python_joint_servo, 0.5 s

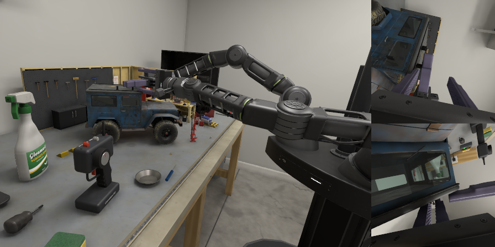R joints 38 39 -6 67 88 66 -121, 708 -484 270, 90 44 -5, -44 90 0, 12. L joints -23 100 84 40 21 -11 147, 650 -465 291, 58 -82 1, -2 -1 100, 71. Torso joints 575. Camera 802 453 409, -36 -88 -31, -93 35 8
right.servo_j([0.668, 0.688, -0.101, 1.166, 1.540, 1.146, -2.106])
right.gripper.move(0.012)
left.servo_j([-0.409, 1.750, 1.462, 0.694, 0.362, -0.197, 2.567])
left.gripper.move(0.071)
torso.move(0.575)

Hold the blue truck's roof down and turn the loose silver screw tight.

right.servo_j([0.683, 0.632, -0.097, 1.259, 1.550, 1.153, -2.150])
right.gripper.move(0.011)
left.servo_j([-0.412, 1.737, 1.405, 0.695, 0.445, -0.211, 2.556])
left.gripper.move(0.075)
torso.move(0.574)
